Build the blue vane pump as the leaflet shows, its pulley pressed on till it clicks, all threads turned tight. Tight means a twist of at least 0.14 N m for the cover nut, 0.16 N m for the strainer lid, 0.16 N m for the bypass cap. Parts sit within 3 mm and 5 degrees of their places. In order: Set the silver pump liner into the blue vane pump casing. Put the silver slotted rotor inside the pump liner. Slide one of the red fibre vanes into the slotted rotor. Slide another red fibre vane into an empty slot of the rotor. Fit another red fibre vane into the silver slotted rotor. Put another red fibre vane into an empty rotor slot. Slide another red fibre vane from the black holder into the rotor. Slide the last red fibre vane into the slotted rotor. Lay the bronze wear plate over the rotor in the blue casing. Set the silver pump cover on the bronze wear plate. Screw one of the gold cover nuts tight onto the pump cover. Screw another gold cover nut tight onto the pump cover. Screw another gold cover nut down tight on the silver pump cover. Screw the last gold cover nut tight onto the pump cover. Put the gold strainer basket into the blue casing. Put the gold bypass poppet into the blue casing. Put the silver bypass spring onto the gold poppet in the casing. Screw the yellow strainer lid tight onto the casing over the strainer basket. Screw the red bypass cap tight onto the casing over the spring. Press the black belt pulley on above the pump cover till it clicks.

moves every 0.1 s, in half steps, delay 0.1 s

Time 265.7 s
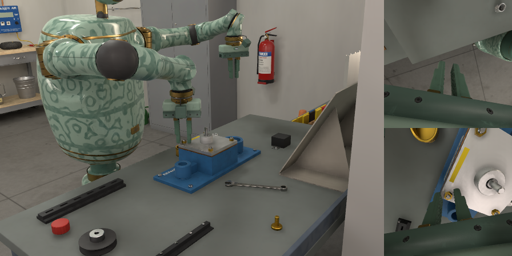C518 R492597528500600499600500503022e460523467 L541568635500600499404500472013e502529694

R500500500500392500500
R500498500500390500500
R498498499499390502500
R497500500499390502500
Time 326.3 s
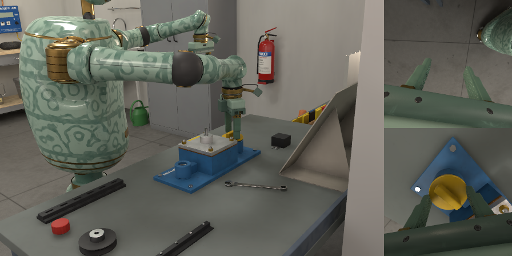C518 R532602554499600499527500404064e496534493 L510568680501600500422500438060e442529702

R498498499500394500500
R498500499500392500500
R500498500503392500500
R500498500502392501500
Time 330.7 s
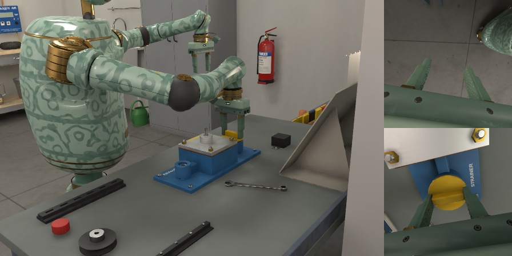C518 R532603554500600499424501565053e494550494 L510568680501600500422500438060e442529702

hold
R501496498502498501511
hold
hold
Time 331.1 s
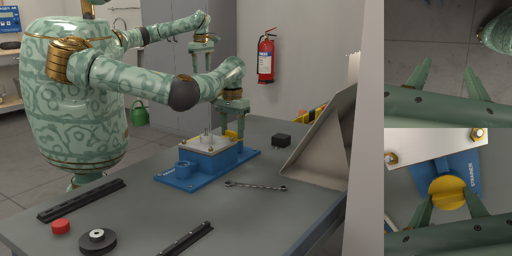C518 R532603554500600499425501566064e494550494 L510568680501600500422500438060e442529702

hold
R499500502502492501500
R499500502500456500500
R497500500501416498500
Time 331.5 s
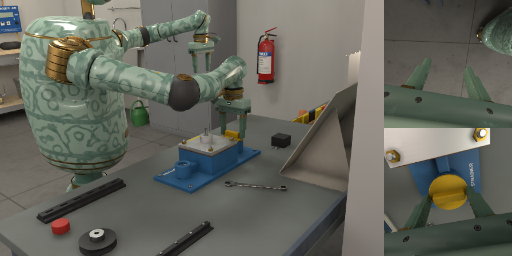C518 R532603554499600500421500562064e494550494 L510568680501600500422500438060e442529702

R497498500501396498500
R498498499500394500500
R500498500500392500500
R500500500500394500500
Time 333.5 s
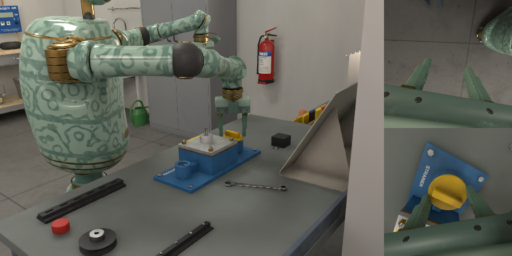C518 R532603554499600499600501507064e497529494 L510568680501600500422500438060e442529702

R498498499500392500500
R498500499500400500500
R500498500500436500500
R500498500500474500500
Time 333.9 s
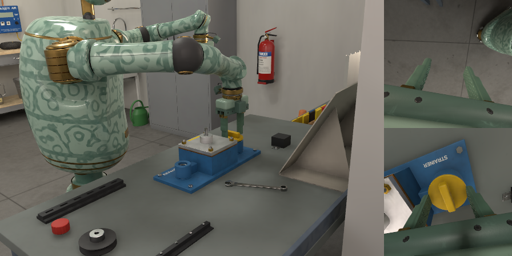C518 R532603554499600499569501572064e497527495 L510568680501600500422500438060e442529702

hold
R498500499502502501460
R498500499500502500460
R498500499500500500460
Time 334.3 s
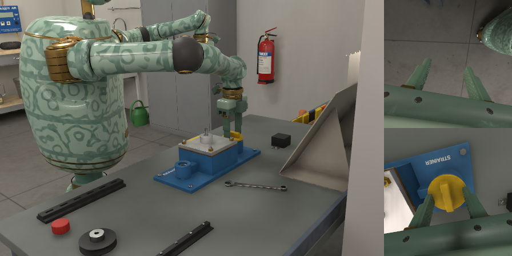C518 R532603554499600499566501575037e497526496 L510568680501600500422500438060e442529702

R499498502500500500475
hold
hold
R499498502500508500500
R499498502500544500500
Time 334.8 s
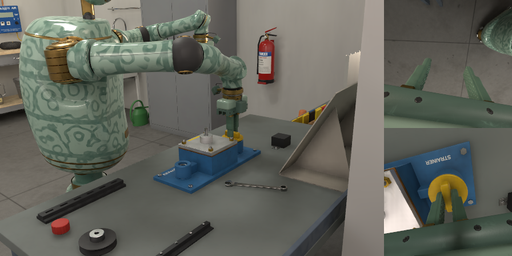C518 R532603554499600499566501575013e497526496 L510568680501600500422500438060e442529702

R499498502500582500500
R499498502500602500500
R499498502500608500500
R499498502500610500500
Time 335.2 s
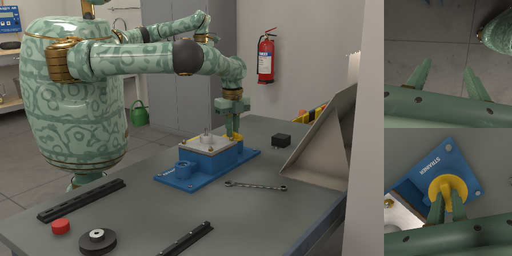C518 R532603554499600499593501536013e497528495 L510568680501600500422500438060e442529702

R499498502500608500500e500520497
R500498503500608500500
R502498501499608502500
R502498501499608502500
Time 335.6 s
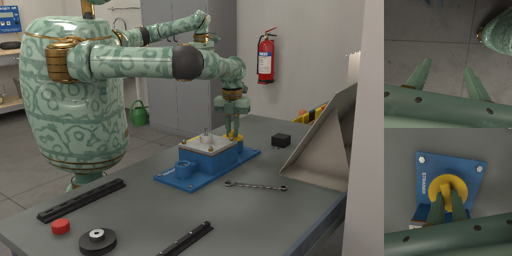C518 R532603554499600499591500458013e496531494 L510568680501600500422501438060e442529702

R502498501499608502500
R502498501499608502500
R502498501500608503500
R502498501500610503500
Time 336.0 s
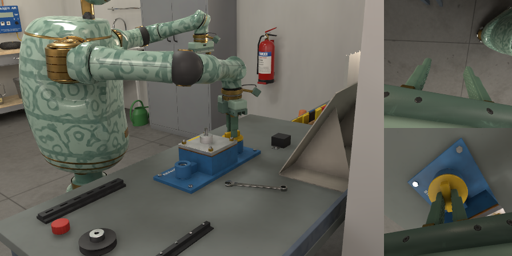C518 R532603554500600499535499406013e496534493 L510568680501600500422500438060e442529702

R502498501500608503500
R502496501500608503500
R502496501502608501500e497526498
R501496498502608501500
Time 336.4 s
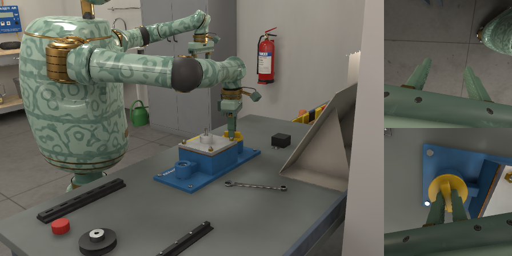C518 R532603554500600499468499405013e496538493 L510568680501600500422500438060e442529702

R501496498502608501500
R501496498502610501500
R501496498502610501500
R501496498502608501500
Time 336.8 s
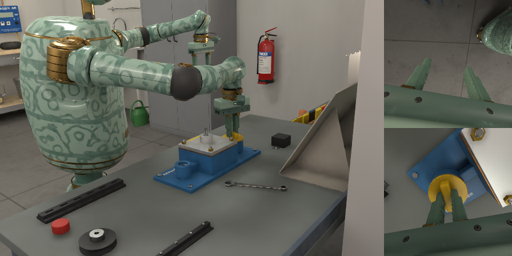C518 R532603554500600499406500465013e495543493 L510568680501600500422500438060e442529702

R501496498502608501500
R501496498502608501500
R501496498502600501500
R501496498502564501500
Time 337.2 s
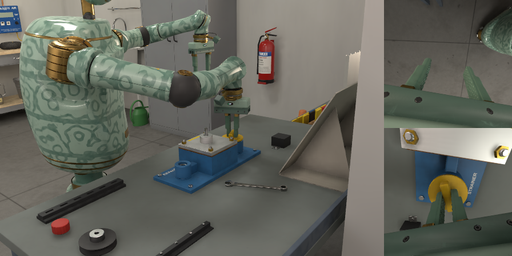C518 R532603554500600499406500533013e494548493 L510568680501600500422500438060e442529702

R501496498502524501500
hold
R501496498500500500500
hold
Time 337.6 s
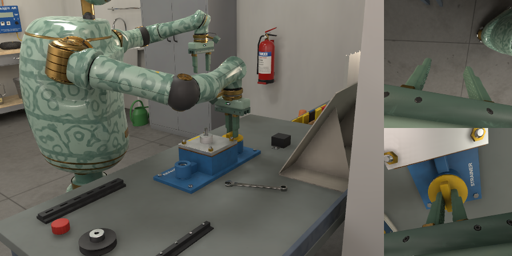C518 R532603554500600499425500566013e494550493 L510568680501600500422500438060e442529702

R500496497500500500540
R500496497500500500540
R500496497500500500540
R500498500500498500512
R500500500500492500500
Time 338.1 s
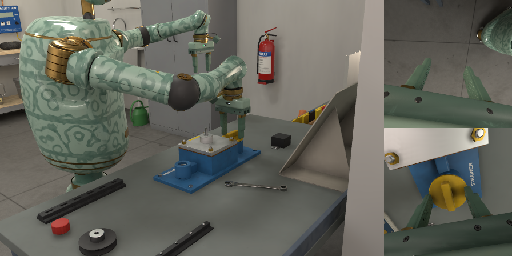C518 R532603554500600499425500566062e494549493 L510568680501600500422500438060e442529702

R499500502500456500500
R497500500500416500500
R498498499500396500500
R500498500500394500500
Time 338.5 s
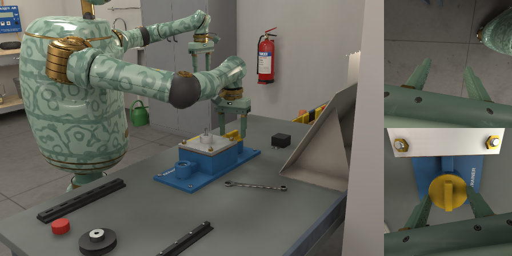C518 R532603554500600499408500540064e494547493 L510568680501600500422500438060e442529702

R500498500500392500500
R499500502503392500500
R497498500503392500500
R498498499500394500500
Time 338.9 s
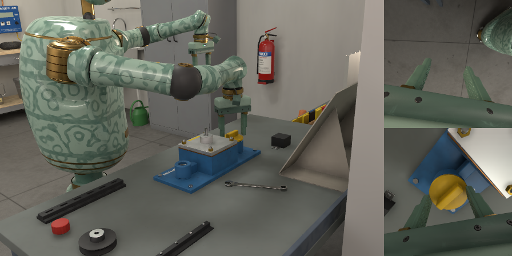C518 R532603554499600500407499463064e495542493 L510568680501600500422500438060e442529702

R500498500500394500500
R499500502501392498500e502488501
R499498502501392498500
R498498499501392498500
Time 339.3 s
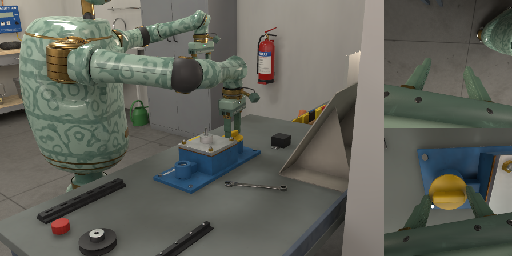C518 R532603554499600500451499413064e496538493 L510568680501600500422500438060e442529702

R500498500501392498500
R498500499500394500500
R498498499500394500500
R500498500500392500500
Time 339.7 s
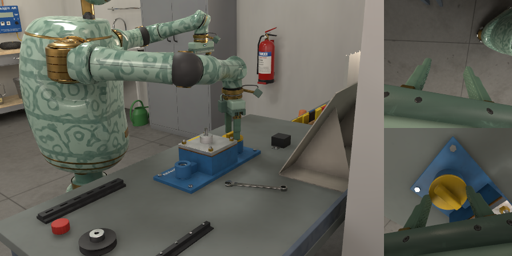C518 R532603554499600499536500407064e496534493 L510568680501600500422500438060e442529702

R500498500501392498500
R498500499501394498500
R498500499500394500500
R500498500500392500500
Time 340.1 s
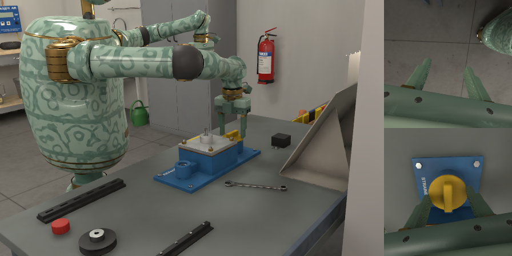C518 R532603554499600499592500460064e497531494 L510568680501600500422500438060e442529702

R499498502500392500500
R499498502500394500500
R498500499500392500500
R498500499502400501500
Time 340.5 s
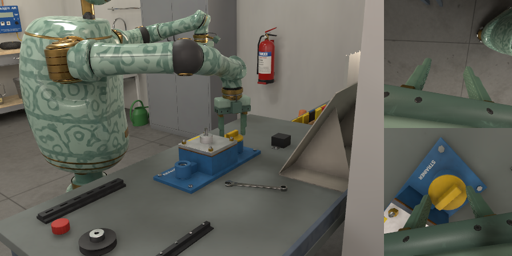C518 R532603554499600499596501527064e497527495 L510568680501600500422500438060e442529702

R500498500502436501500
R500498500
hold
R498500499500500500460
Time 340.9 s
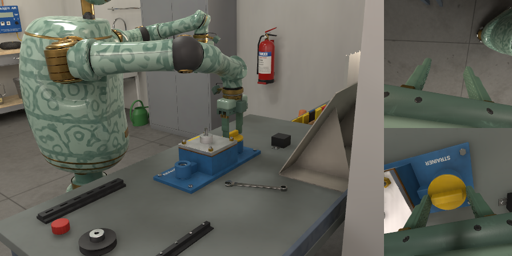C518 R532603554499600499566501575064e497526496 L510568680501600500422500438060e442529702

R498500499500500500460
R498500499500500500460
R500500500501500498490
R500500500501508498490
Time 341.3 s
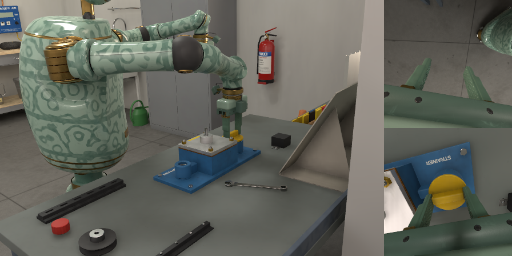C518 R532603554499600499566502575053e497526496 L510568680501600500422500438060e442529702

R500500500501544498490
R500500500498584499500
R500498500498604499500e499518494
R500498500498606499500
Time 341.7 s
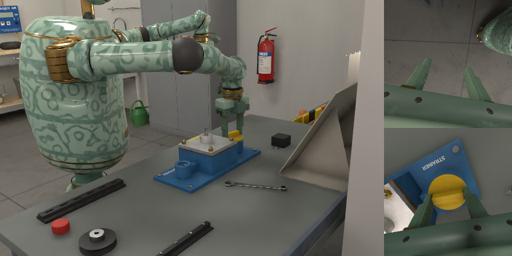C518 R532603554499600499586501552053e497527495 L510568680501600500422500438060e442529702

R500498500498606499500
R500498500500606500500
R500498500499608502500
R500498500499608502500
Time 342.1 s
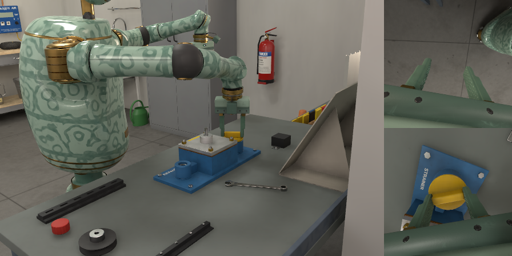C518 R532603554499600500597501477053e496530494 L510568680501600500422500438060e442529702

R500498500499608502500
R500498500499606502500
R500498500499606502500
R500498500499608502500
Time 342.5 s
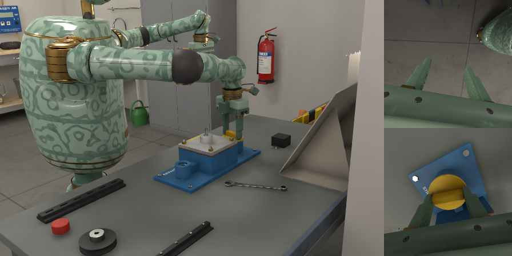C518 R532603554500600500552500415053e496533493 L510568680501600500422500438060e442529702

R500498500500608503500
R500498500500608503500
R500498500500608503500
R500498500500608503500
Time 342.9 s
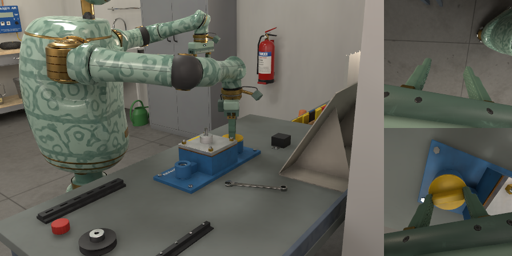C518 R532603554500600500477500403053e496537493 L510568680501600500422500438060e442529702

R500498500500606503500e497526500
R500498500500606503500
R500498500500608503500
R500496500500608503500
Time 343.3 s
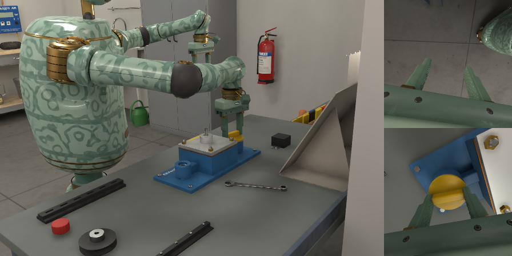C518 R532603554500600499415500447053e495542492 L510568680501600500422500438060e442529702

R500496500502608501500
R500496500502608501500
R500496500502608501500
R500496500502600501500
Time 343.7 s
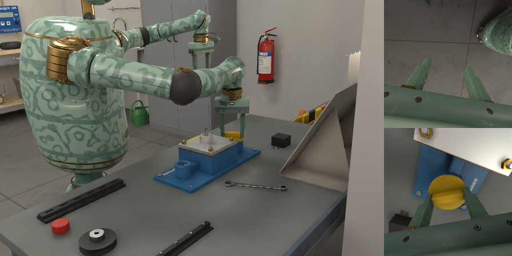C518 R532603554500600498403501524053e495546493 L510568680501600500422500438060e442529702

R501496498502564501500
hold
hold
hold
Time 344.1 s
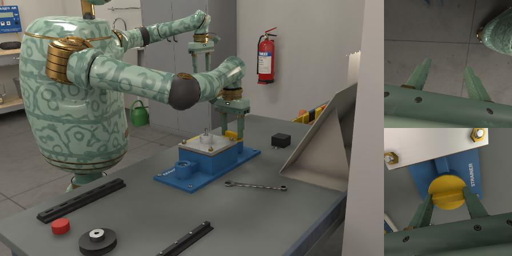C518 R532603554500600498425501566053e494549493 L510568680501600500422500438060e442529702

R501496498502500501511
hold
hold
hold
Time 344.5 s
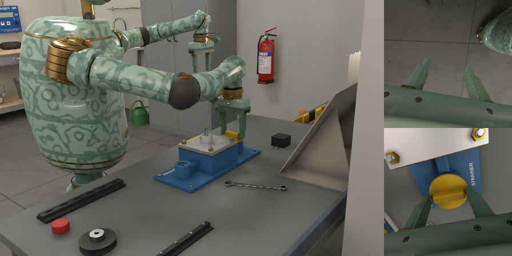C518 R532603554500600499425501566064e494549493 L510568680501600500422500438060e442529702

R499500502502476501500
R499500502502434501500
R497500500501404498500
R498498499501394498500
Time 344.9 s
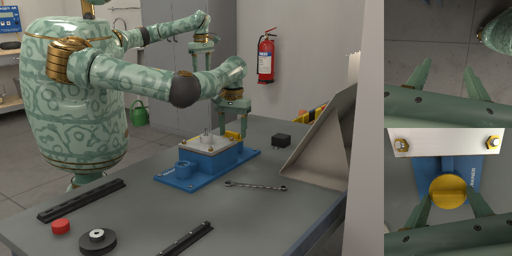C518 R532603554499600499408500540064e494548493 L510568680501600500422500438060e442529702

R498498499500392500500
R500498500500392500500
R499500502501392498500
R499498502501394498500
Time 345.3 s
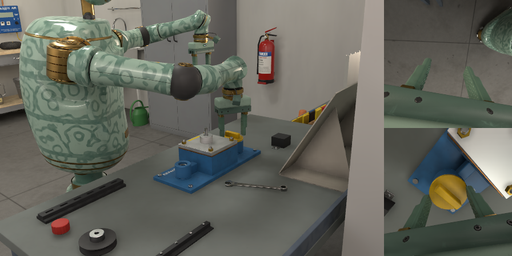C518 R532603554499600499407499464064e495542493 L510568680501600500422500438060e442529702

R498498499500394500500
R497498500500392500500
R499498502501392498500
R500498500501394498500
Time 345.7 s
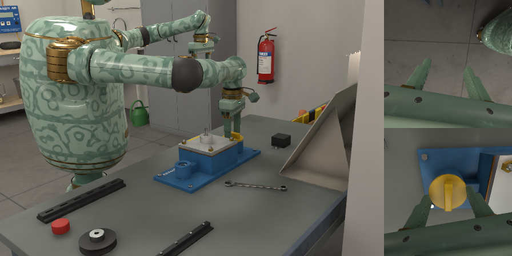C518 R532603554499600499460499408064e496538493 L510568680501600500422500438060e442529702

R498500499500394500500e500488503
R498500499500394500500
R500500500500392500500
R500498500501392498500
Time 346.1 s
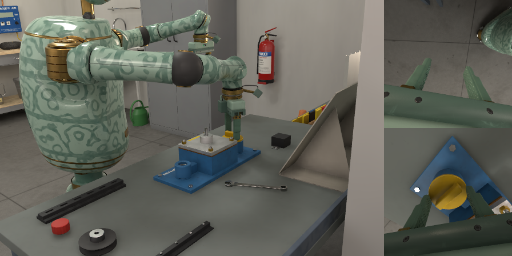C518 R532603554499600499527500404064e496535493 L510568680501600500422501438060e442529702

R498498499500416500500
R498498499500458500500
hold
hold
